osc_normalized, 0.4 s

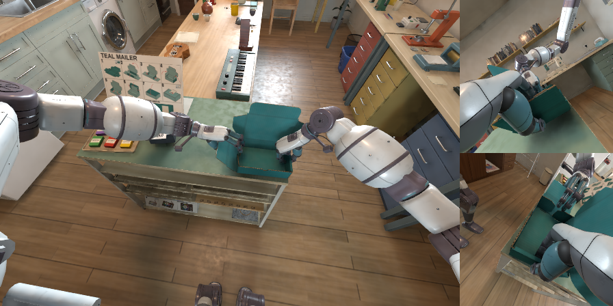R 600 -176 831, 0 -20 -98, 1 98 -20, 0, tips 22 45 153, 25 68 152, 9 56 79. L 592 58 874, -1 -62 -78, -1 78 -62, 43, tips 21 -25 154, 29 -88 155, 6 -88 154. Base. Head 8 55. Camera 137 11 1504, 57 8 -82, 14 -99 0

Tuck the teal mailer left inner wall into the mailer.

[0.000, 0.000, 0.000, 0.000, 0.000, 0.000, 1.00, 0.000, 0.000, 0.000, 0.000, 0.000, 0.000, 0.000, 0.000, 0.000, -0.003, -0.138, -0.090, 0.429, -0.001, -0.009, 0.39, 0.005, -0.017, -0.004, 0.000, 0.000, 0.000, 0.000, 0.000, 0.000, 0.000, 0.000, 0.000, 0.000, 0.000]
